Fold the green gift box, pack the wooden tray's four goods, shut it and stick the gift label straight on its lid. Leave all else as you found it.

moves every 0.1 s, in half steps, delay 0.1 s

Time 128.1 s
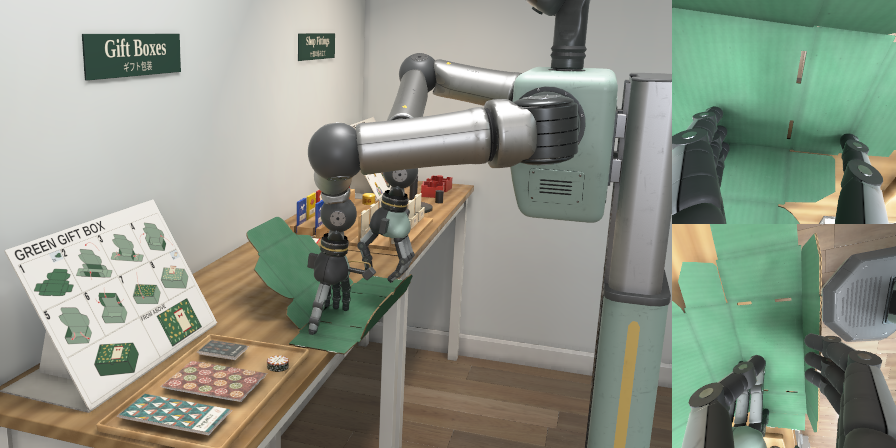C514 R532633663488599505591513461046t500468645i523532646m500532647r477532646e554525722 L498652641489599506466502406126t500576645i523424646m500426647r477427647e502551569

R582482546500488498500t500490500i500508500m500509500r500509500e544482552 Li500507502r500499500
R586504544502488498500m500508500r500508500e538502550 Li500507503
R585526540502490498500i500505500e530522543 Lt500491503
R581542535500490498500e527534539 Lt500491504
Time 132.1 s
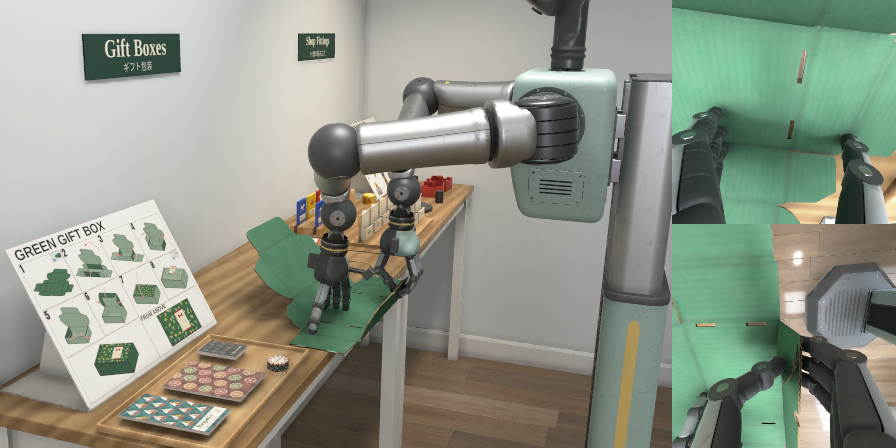C514 R540646666497600501594503467006t500493639i523517645m500517645r477516644e557541729 L498652641490599506466502406126t500576645i523425646m500426647r477426646e502551569

R519476538t500497500i500502499m500503500r500503500e525472530
R527478537t500492501i500506499m500507500r500508500e531486535
R522488542t500495501i500503500m500503500r500504500e535494537 Li500516505
R507498555502500498500t500492502i500505501m500505500r500506500
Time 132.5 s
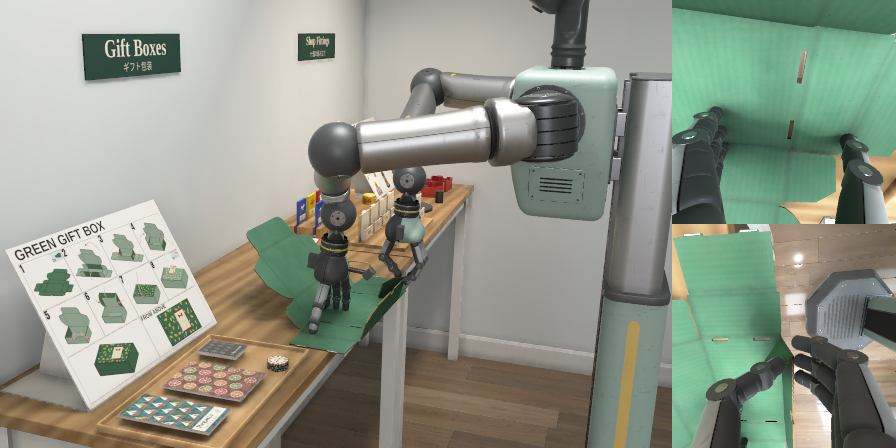C514 R544641674497600501594503467011t500491638i523519644m500520645r477519644e563536736 L498652641490599506466502406126t500576645i523425646m500426647r477426646e502551569

R492506564504502496500t500486504i500509502m500508501r500509501
R480512564t500480505i500513502m500512502r500513502
R471514560504502496500t500479505i500515502m500514502r500514502
R465516555t500480503i500514501m500514501r500513501 Li500516505
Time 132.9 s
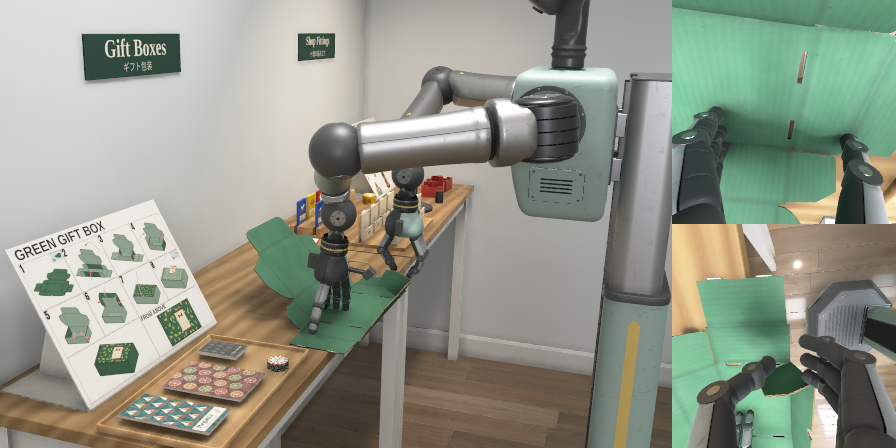C514 R543642687498600503594503466032t500478642i523528646m500528645r477530645e571535743 L498652641490599506466503406126t500576645i523425646m500426647r477426646e502551569

R461516551504502498500t500483501i500514500m500513500r500511500
R457518548504502498500t500484500i500513500m500513500r500511500
R452518542504502496500t500485500i500513500m500513500r500512500 Li500517505
R448518538t500486500i500512500m500513500r500512500e481502484
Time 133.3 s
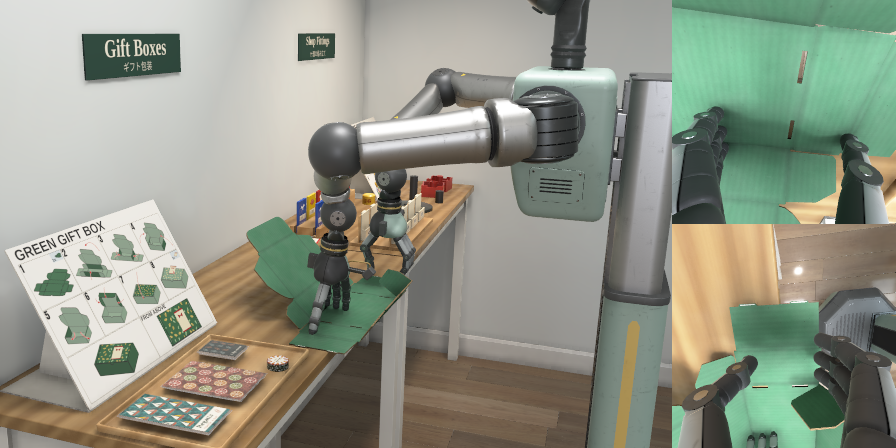C514 R535645698500600505594502465068t500458645i523544647m500544647r477545646e572536745 L498652641490599506466503406126t500576645i523425646m500426647r477426646e502551569

R443516529502500498500t500487500i500512500m500512500r500512500
R438514521504502498500t500486500i500512500m500512500r500512500
R451510506502492498500t500487500i500512500m500511500r500512500
R469502489496472500500t500487500i500511500m500510500r500510500
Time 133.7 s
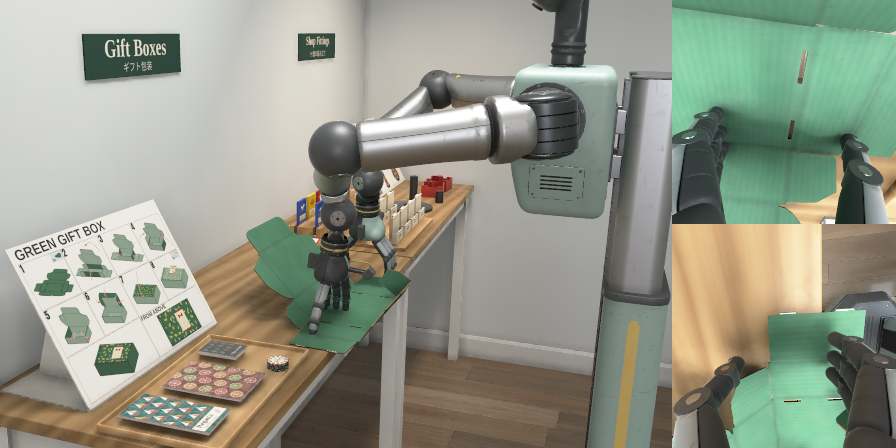C514 R522649705503600507593500464099t500443645i523559647m500559647r477559647e567538740 L498652641490599507466503406126t500576645i523426646m500426647r477426646e502550569

R508502481492458503500t500489500i500511500m500507501r500511500
R556508481489454507500t500492501m500507500r500507500 Lt500488504
R575508487491458505500m500505500r500504500
R563500494496464502500t500498501i500501500
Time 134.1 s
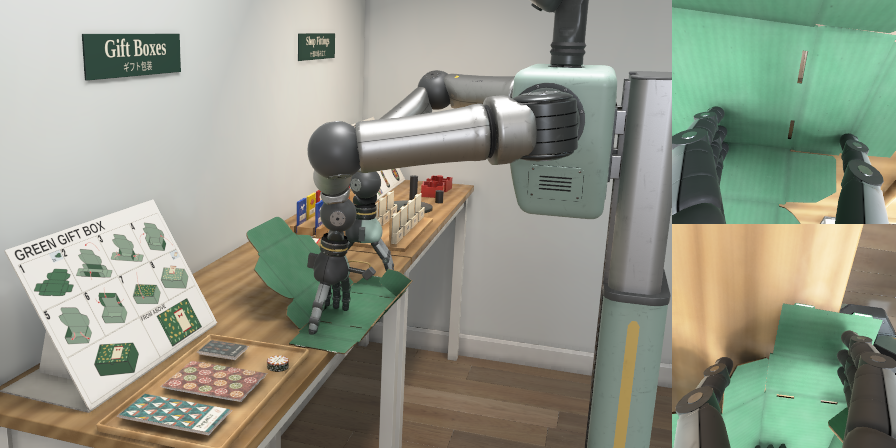C514 R524651703500600503599501489125t500428645i523573647m500571647r477573647e569538742 L498652641490599507466503406126t500576645i523426646m500426647r477426646e502550569

R553504491498470498500t500503502 Li500517506
R550508482501474494500t500508504e504496502
R545508472501478492500t500511506 Li500515505
R527494468502482496500t500508504
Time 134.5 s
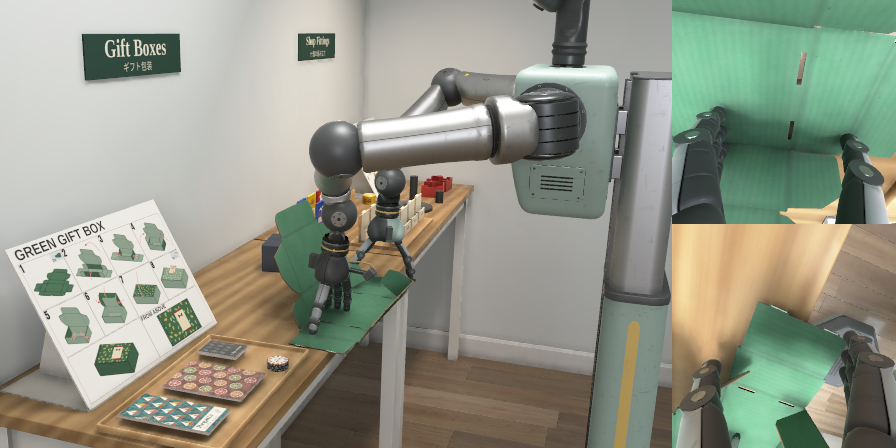C514 R535650701497600500599503511126t500420643i523574647m500574647r477574647e576536748 L498652641490599508464504407126t500575645i523427647m500426647r477426646e502551568

R511482465502484498500t500506503 Lr500500501
R491474461500486498500 Li500515504
R474472459500488498500t500502501 Li500514504
R457478462500488500500t500500499
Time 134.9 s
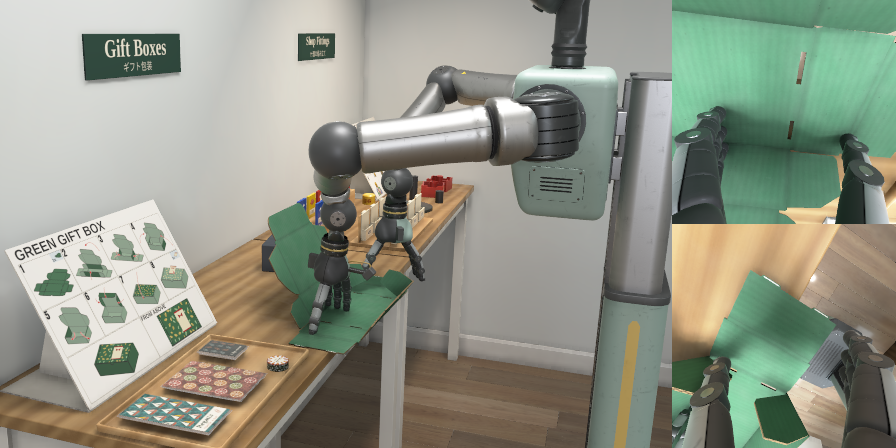C514 R538647694498600500597502523126t500428647i523574647m500574647r477574647e573534745 L498652641490599507464503407126t500575645i523427647m500426647r477425647e502551568

R451490463500490500500
R453504470500490500500t500497498
R460516474t500495498 Lt500489504
R466522481t500495498 Li500513504
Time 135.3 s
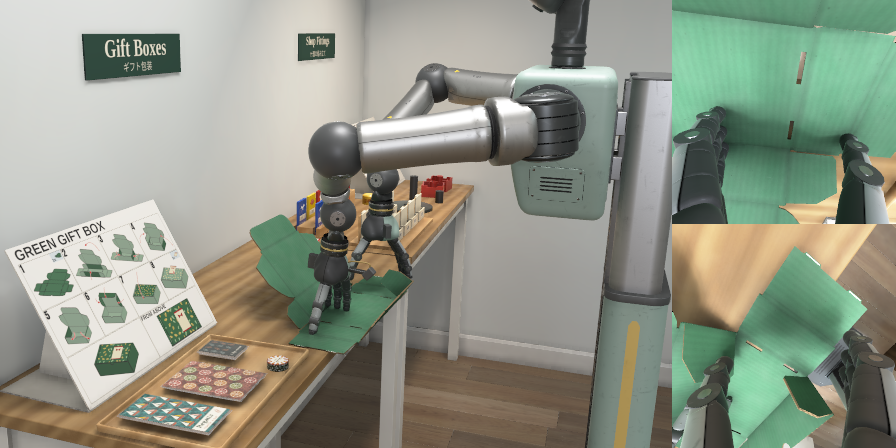C514 R528645686499600501595501530126t500429647i523574647m500574647r477574647e565533737 L498652641490599507464503407126t500575645i523427647m500426647r477426647e502551568

R475520488t500495498
R487514493t500495498
R502498496502508502500t500502499i500496500m500497500r500497500
R522474498501522506500t500505500i500495500m500495500r500495500e511480511 Li500513503r500500499
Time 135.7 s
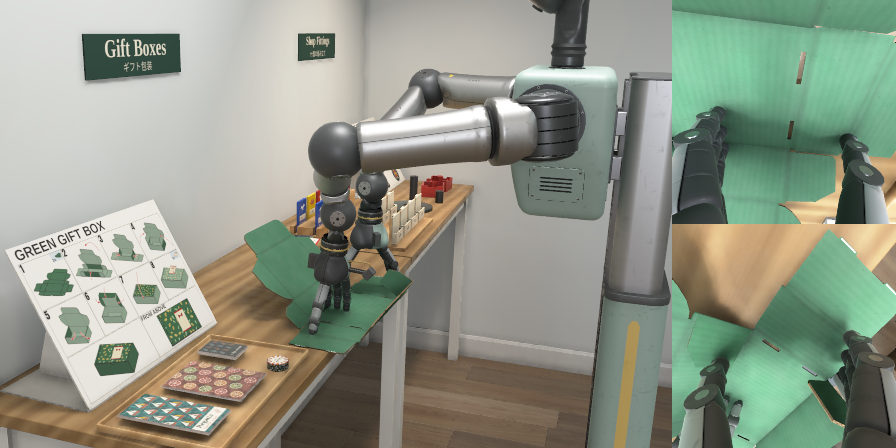C514 R523649683498600500595501531126t500425645i523574647m500574647r477574647e560536733 L498652641490599507464503407126t500575645i523427647m500426647r477426647e502551568

R533462513501538510500t500509500i500492500m500492500r500492500 L502514498
R533468535501554512500t500504500i500497500m500497500r500496500 L502500498i500512503
R519472538499558510500t500503499i500497499m500497499r500496499 L504476496498506502500t500497501i500506501m500503500r500503500
R506470523497550506500t500502499i500497499m500497499r500496499 L506446497498520502500t500501500i500505500m500507500r500507500
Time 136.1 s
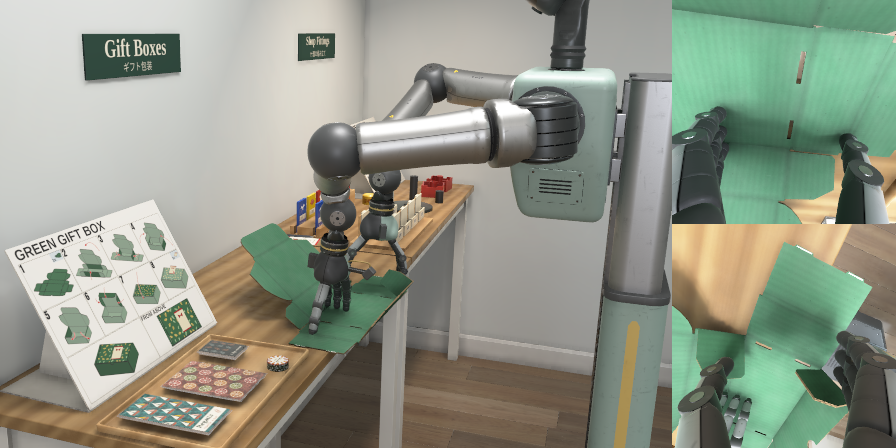C514 R528643686492600503600508505117t500432645i523566647m500567647r477566647e566533739 L498652640490599507465503406126t500574646i523429647m500426647r477426646e502551568

R499464508496544504500t500503500r500496500 L511424491498528502500t500505498i500502498m500510500r500510500
R498462502496542502500t500503500i500496500m500496500r500496500 L518422482496532500500i500506499m500510500r500510500e497440486
R498462502496542502500t500504500i500497500m500497500e502492500 L527430472494532499500i500508499m500510500r500510500e501426488
R496462504496542502500t500500501i500499500m500499500r500499500e504484502 L535440463494532499500i500510500m500511500r500510500e506434478
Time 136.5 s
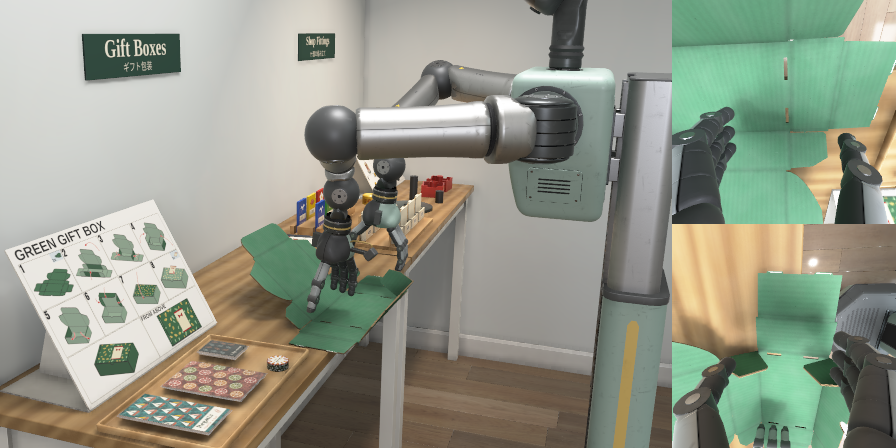C514 R528636690490599503595510469111t500434645i523563646m500563647r477562647e570530743 L500638639490599506448500415120t500574646i523437647m500437647r477437647e501541565

R490474495494548501500i500501500m500501500r500502500e497490494 L546458452494540499500i500510500m500511500r500511500e505458466
R484488476494558501500t500494501i500506501m500506501r500507501e481504484 L555478445494552501500i500511500m500511500r500511500
R479506464494564503500t500493500i500510500m500510500e470516475 L560492441494558501500i500511500m500511500r500512500
R477520466492566503500t500492500i500506501m500506501r500509500 L560502439494562499500t500499500i500499500m500499500r500499500
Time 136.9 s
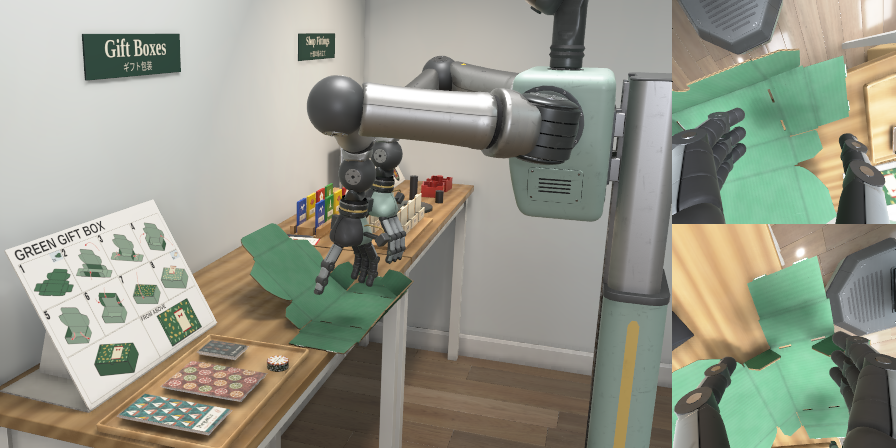C514 R526630689490599503576510436113t500433646i523564647m500564647r477564647e569529742 L509628629491599505424496435108t500575645i523449647m500449647r477449647e502530558

R478530474492566503500i500506500m500506500r500507500 L562506439494562499500t500491502i500501500m500501500r500501500
R482536482492566503500t500496500 L561512443494562501500t500499500i500501500m500501500r500501500
R487540489491566505500r500502500 L561522445494562501500t500497500i500504500m500504500r500504500
R488542495493564505500 L557532449494562499500t500496499i500504500m500504500r500505500e504520480
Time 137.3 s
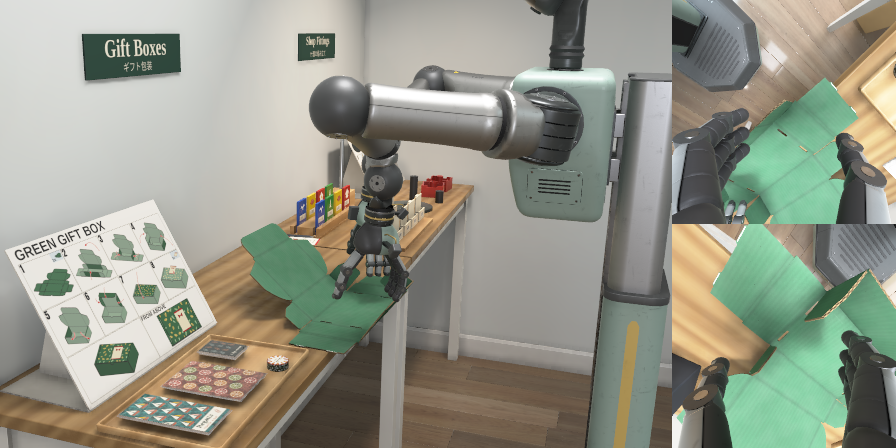C514 R521636682490599503536506407126t500425645i523573647m500573647r477574647e564535737 L522630615492600504403493477100t500570646i523453647m500453647r477453647e504531549

R488544497492564503500 L552546453494562499500t500492499i500504500m500504500r500505500e501528484
R488544497492566503500 L544560462494562501500t500490499i500504500m500504500
R492534499494552503500 L530552475496548502500t500489500
R498516500498524502500 L513524489498522500500t500488500
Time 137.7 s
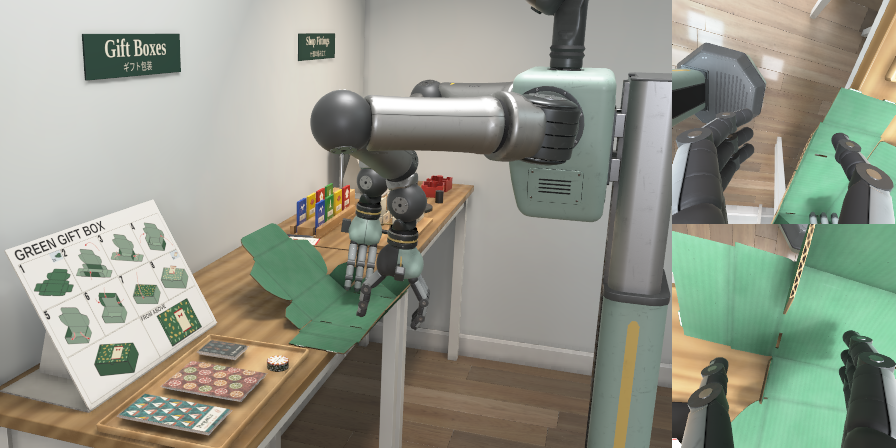C514 R518646682489599503487502401126t500424645i523574647m500574647r477574647e562544735 L533640605493600503403492524090t500564645i523457647m500457647r477458647e504537546

R502502502500506502500 Lt500488500
L502498500500500500500t500488500
hold
Lt500494500
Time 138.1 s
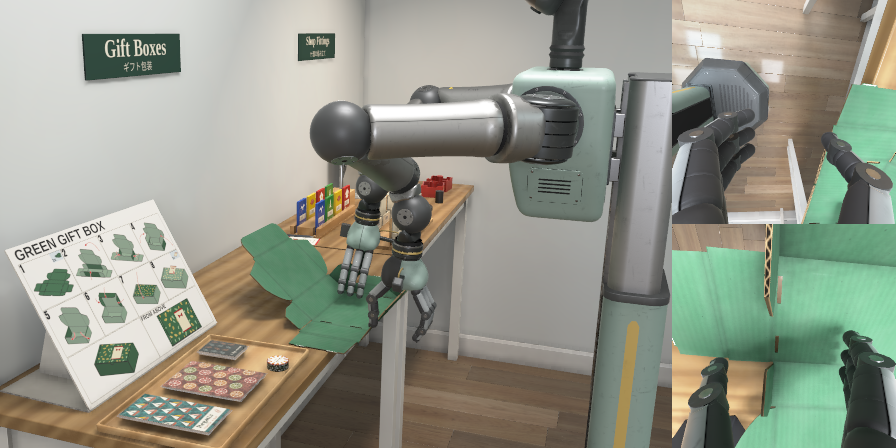C514 R517648682488599503476500403126t500424645i523574647m500574647r477574647e563546735 L534643604493600503406492534075t500552645i523459647m500459647r477458647e504540546

Lt500495500
hold
R504498500 L502500502t500500499
Lt500491499i500506499m500506499r500506499
Lt500500499i500500499m500500499r500501500
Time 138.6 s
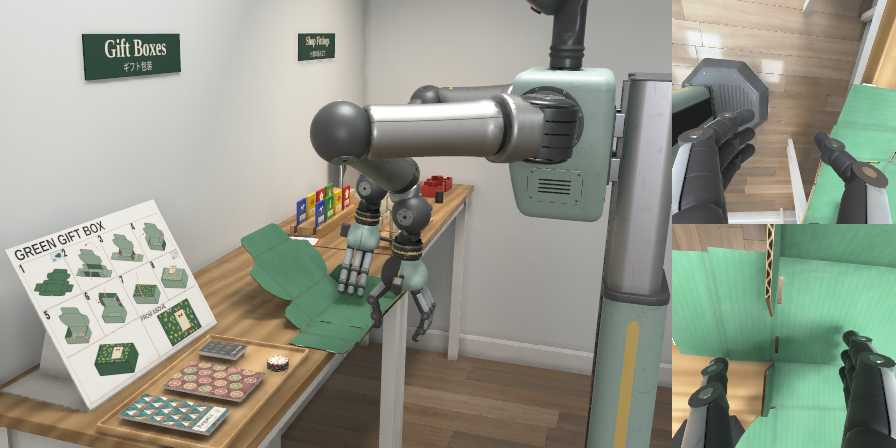C514 R517648682488599503476500403126t500424645i523574647m500574647r477574647e563546735 L534643604493600503406492534069t500545645i523459647m500459647r477458647e504540546

Lt500497500i500501500m500501500r500501500
Lt500501500i500497500m500497500r500498500
R502500498500502500500 L502504498500504502500r500498500
R500510500498514502500e498502498 L506534497498526502500i500499500m500499500
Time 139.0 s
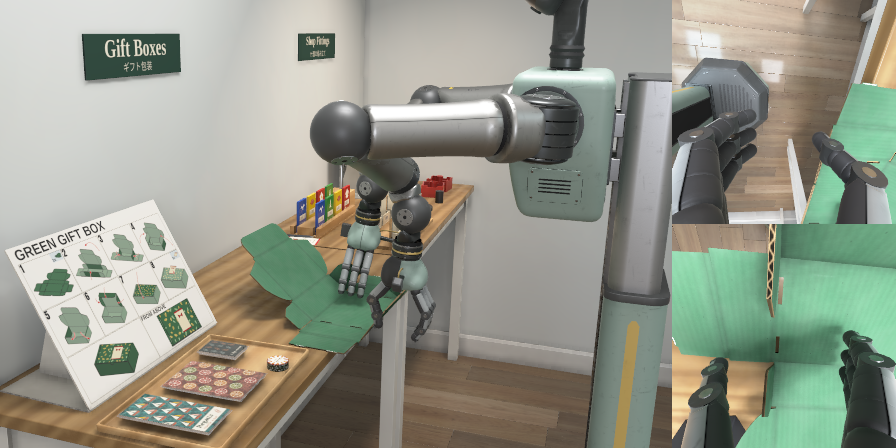C514 R517648682488599503476500403126t500424645i523574647m500574647r477574647e563546735 L534643604493600503406492534064t500542645i523460647m500460647r477461647e504540546

R498520500496526502500e498514496 L510560495496546502500
R498522502498520502500 L508546497496534502500
R500522500
R502524500500502500500 L502500500500502500500
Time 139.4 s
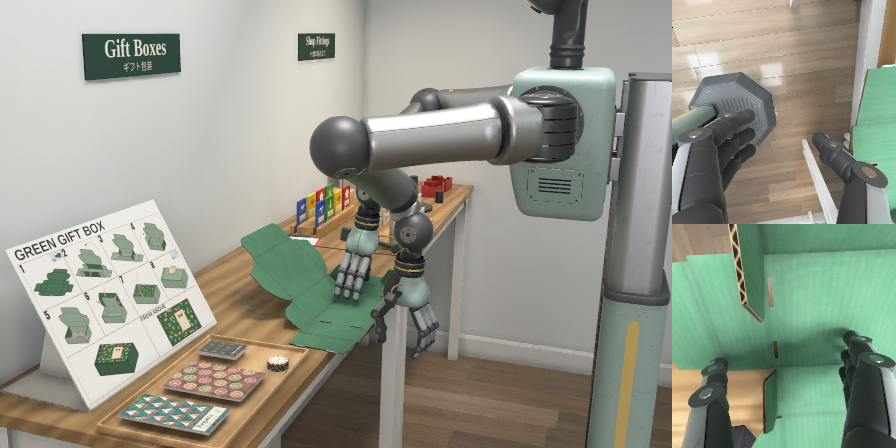C514 R517652682488599503464499407126t500424645i523574647m500574647r477574647e563549735 L535652604493600502416492554065t500542645i523459647m500459646r477459647e504546548

R504524500
R504522500500500500500
Rt500501500
Rt500501500
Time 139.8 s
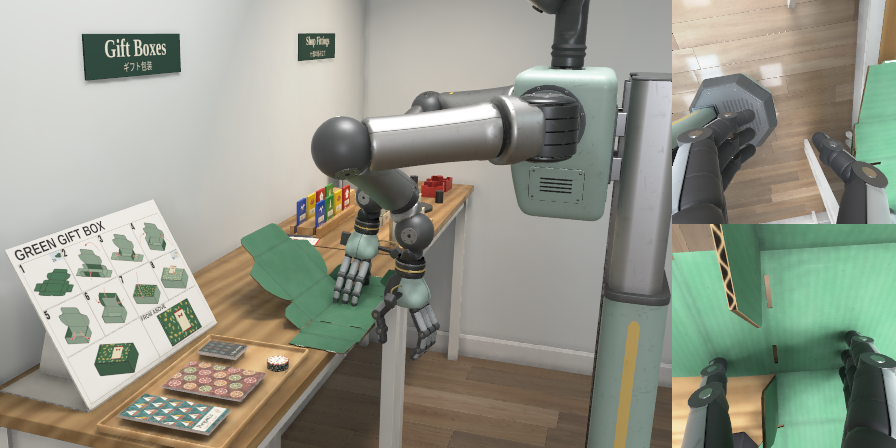C514 R517654682487599502464497407126t500423645i523575646m500574647r477574647e563550735 L535652604492600503417492555065t500542645i523459647m500459646r477459647e504546548

R504520500
Rt500502500 L498500502
L485504511503502508500
Rt500503501 L472508522507504517500
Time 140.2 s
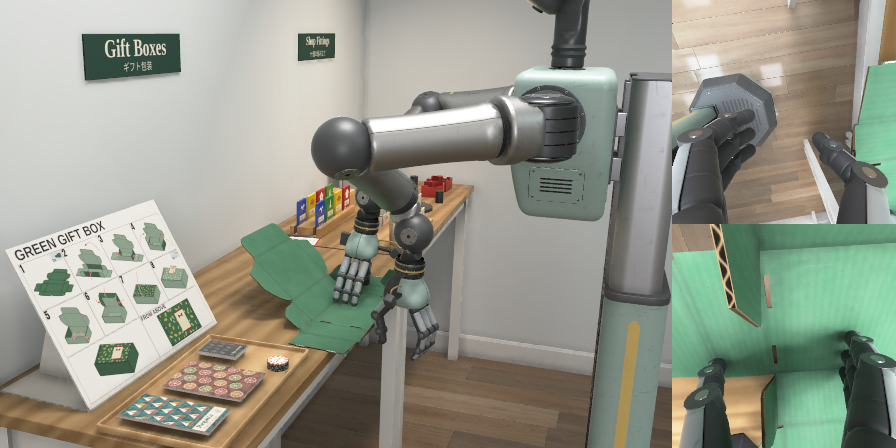C514 R517654682488599502464497407126t500423644i523574646m500574647r477574647e563550735 L535653604493600503417492555065t500542645i523459647m500459646r477459647e504546548

L461502527508502521500
Rt500504502 L457494530507500517500t500499500
L457488534507492511500i500501500m500501500r500501500
Rt500505502 L459484536506486505500t500498500i500502500m500502500r500502500
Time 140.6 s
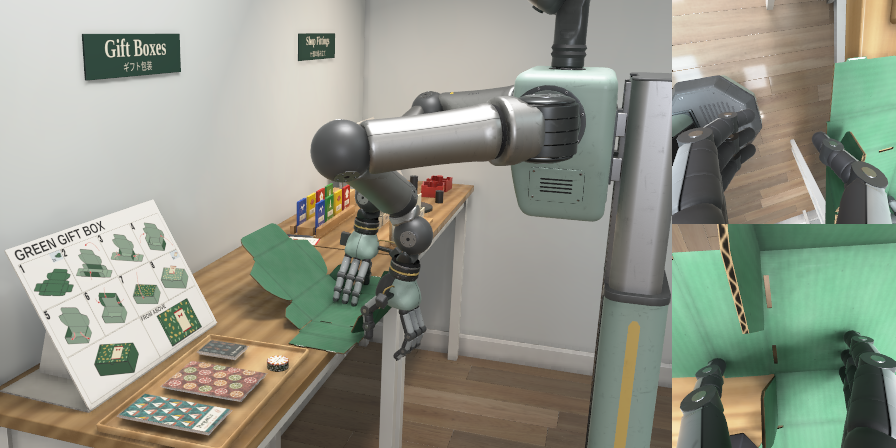C514 R517654682488599502464497407126t500422644i523574646m500574647r477574647e563551735 L527653609480598508419479555065t500542645i523459647m500459646r477459647e503547550

L466478543502482496500t500498500i500501500m500501500r500501500
L477472550497482486500t500493500i500504500m500504500r500504500e490470541
Rt500505503i500498501 L491468553494482479500t500486498i500508499m500508499r500508499
Rt500506503 L501468558492484475500t500484497i500509499m500509499r500509499
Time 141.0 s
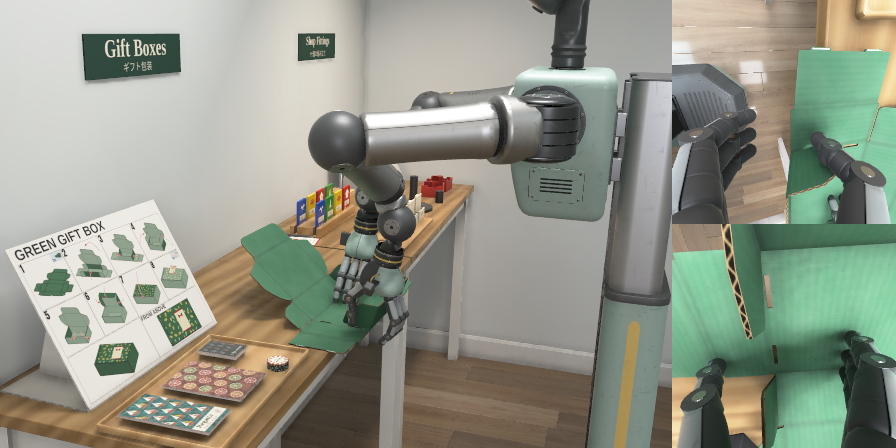C514 R517654682488599502464497407126t500423644i523575646m500574647r477574647e563551735 L520649618482598507413481545061t500539645i523461647m500461646r477461647e502543556

L511476555492490475500t500478494i500513498m500513498r500513498
L513486551492496477500t500483496i500512499m500512499r500512499
L514500547492500481500t500485496i500512499m500512499r500512499
Rt500506503 L510508543495500486500t500491498i500507499
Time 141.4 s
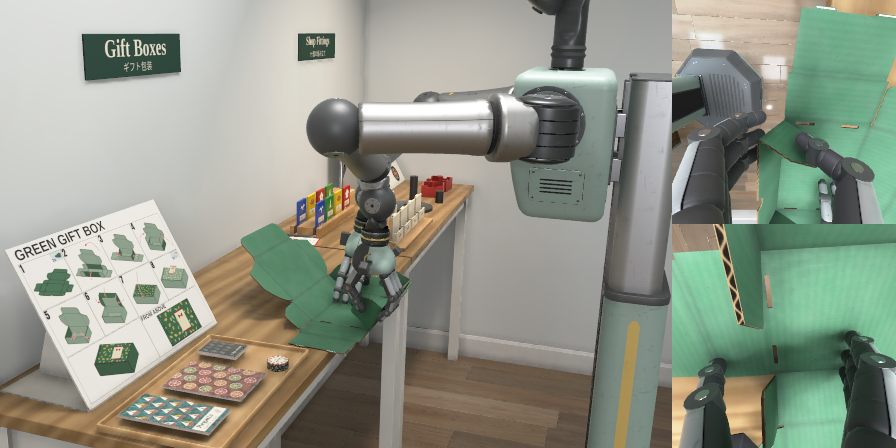C514 R517654682488599502464498407126t500423644i523575646m500574647r477574647e563551735 L522644630499600500407499538029t500519641i523474645m500472645r477472645e501541567

Ri500497501 L509514533497500492500t500493498i500505499m500507499r500507499
Rt500507503 L510516525498500496500i500505499
L509516517t500502501i500501500m500500499r500500499
L507512511t500496500i500507499m500507499r500507499
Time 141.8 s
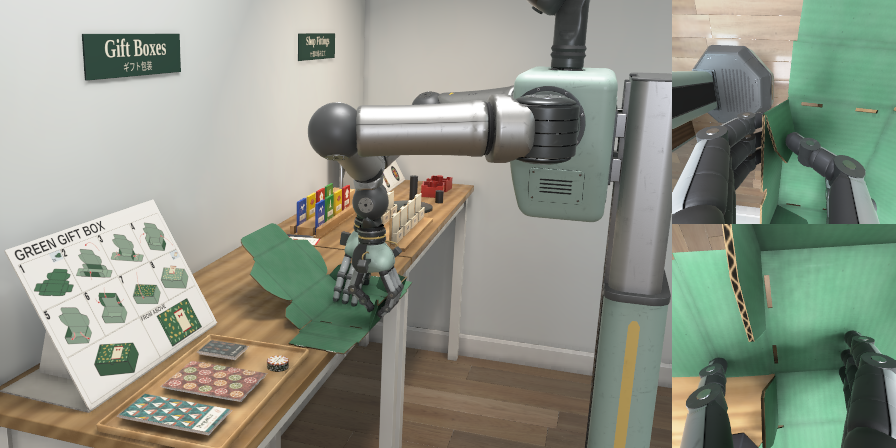C514 R517654682488599502464498407126t500423645i523575646m500574647r477574647e563551735 L525646637507600497408508538013t500511639i523480644m500480645r477480645e502544575

Li500507499
Ri500496502 L504502500500502502500t500497501i500505500m500505500r500505500
Rt500507502 L507494493505504510500t500500502m500502501
L509486485508506519500
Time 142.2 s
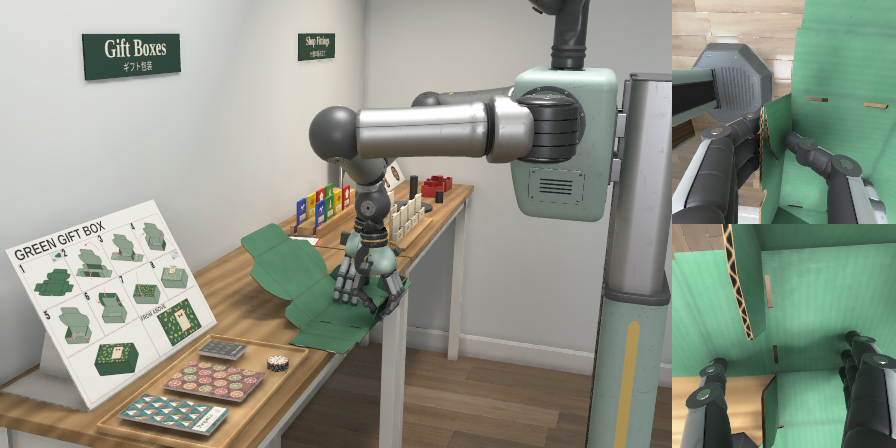C514 R517654682488599502464498407126t500424645i523575646m500574647r477574647e563551735 L526648639507600497408507538007t500509640i523485644m500484644r477484644e502545577

Ri500495502 L504476478505506514500t500499500i500501500m500501500r500501500
L496470476502502504500t500498498i500501499m500501499e498472480
Rt500508503 L491470471i500501499m500500499r500499500
Ri500494503 L489474465t500498498i500502499m500501499r500501500
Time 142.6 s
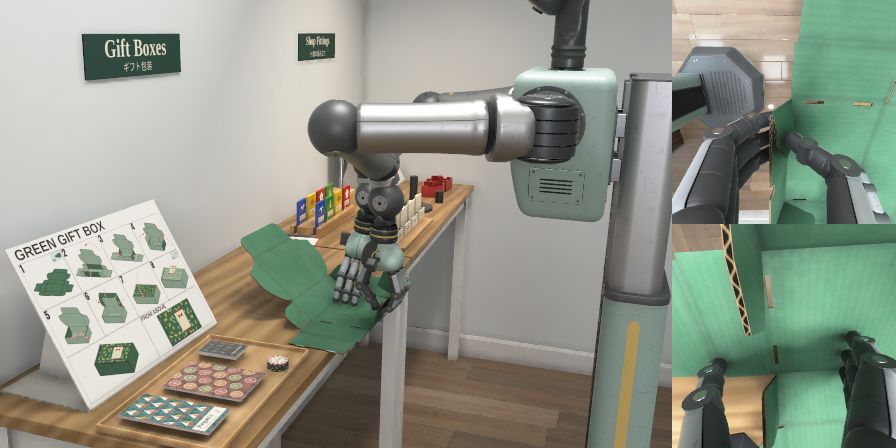C514 R517654682488599502464498407126t500424644i523575646m500574647r477574647e563551735 L527644635497600501409497541008t500510641i523484645m500484645r477485645e501541573

L492478457t500499499i500501499r500500499
L492482453t500501500i500499500m500499500r500499500
Ri500493503 L478492454498500500500t500505500i500495500m500495500r500495500
Rt500508504 L458502456496498500500t500513503i500490501m500490501r500490501
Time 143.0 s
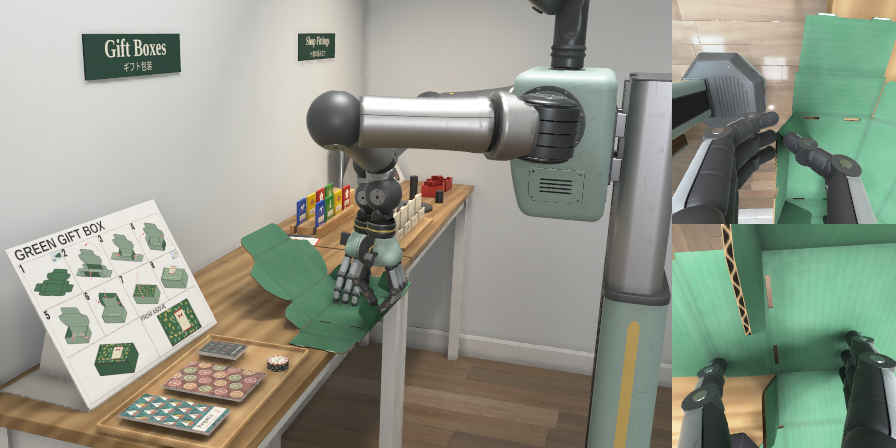C514 R517654682488599502464498407126t500424644i523575646m500574647r477574647e563550735 L525639626497600501409497541007t500509640i523485644m500484645r477484644e501537563

L443510463496498500500t500518504i500486502m500487501r500487501
Rt500509504 L434514470496498500500t500521504i500485502m500485501r500485501
L433518482496498500500t500520503i500485501m500485501r500485501
Ri500493502 L433516490496498502500t500518502i500486501m500486501r500486501
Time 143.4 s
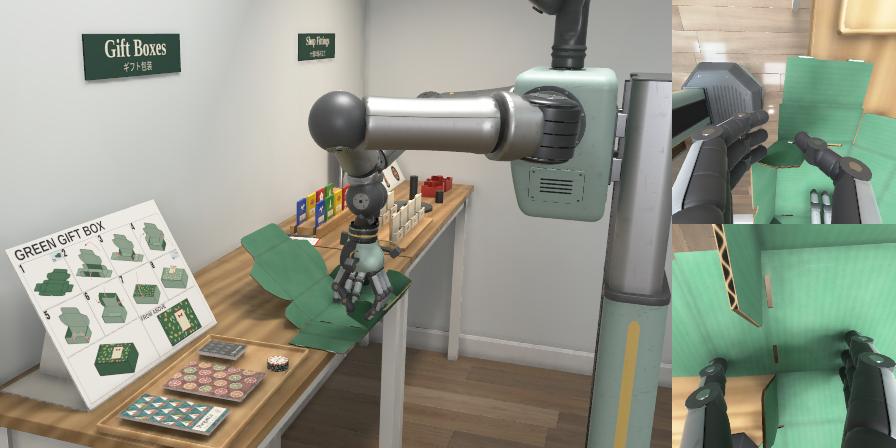C514 R517654682488599502464498407126t500424645i523575647m500574647r477574647e563551735 L513640618498600498408499540035t500524643i523472646m500472646r477471646e502537554

L432518494494500501500t500516501i500486500m500487500r500487500
Ri500492502 L432518500t500515500i500487500m500488500r500488500e498502522
L433520506496498502500t500514500i500487500m500488500r500488500e496502528
Rt500510503i500492503 L435518512496498502500t500514500i500488500m500488500r500488500
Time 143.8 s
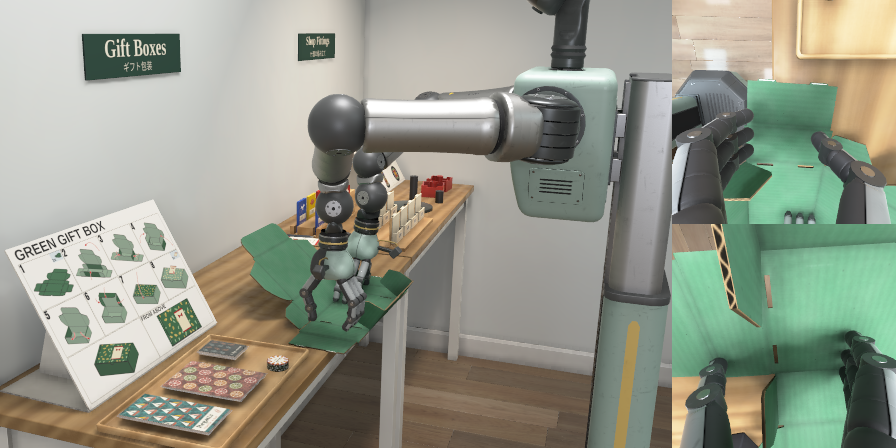C514 R517654682488599502464498407126t500424645i523575646m500574647r477574647e563551735 L498644616498600495408500540070t500543645i523455647m500456646r477455646e502538555

L436516522496498502500t500514500i500488500m500488500r500488500
L443514529496502502500t500514500i500488500m500488500r500488500
Ri500491504 L469506531500518498500t500512500i500488500m500488500r500489500
Rt500510504 L500502520507536495500t500513500i500488500m500490500r500490500
